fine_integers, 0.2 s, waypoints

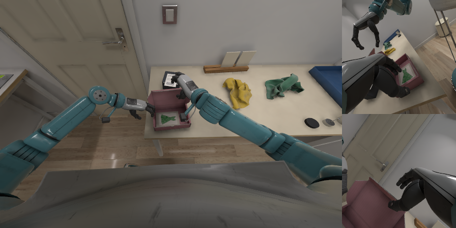R 465 -41 240, 51 31 -80, 77 25 59, 51, tips 15 14 124, 21 80 125, 4 80 125. L 396 113 123, -1 -19 -98, -16 97 -18, 50, tips 15 -14 124, 21 -79 126, 4 -80 126. Base. Camera 110 -3 626, 50 -2 -86, -4 -100 0
46463,-4148,23987,15800,22645,8321,5051,1477,1439,12438,2113,7965,12501,398,8017,12515,39569,11304,12317,2509,-30881,2904,5040,1488,-1395,12445,2094,-7897,12558,409,-7974,12561,0,0,0

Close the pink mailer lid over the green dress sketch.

46957,-5457,24566,14501,25139,7049,5137,1481,1399,12438,2108,8018,12520,406,8047,12512,40827,11463,16616,2653,-30801,2882,4941,1464,-1379,12418,2090,-7863,12562,410,-7988,12553,7,-22,1
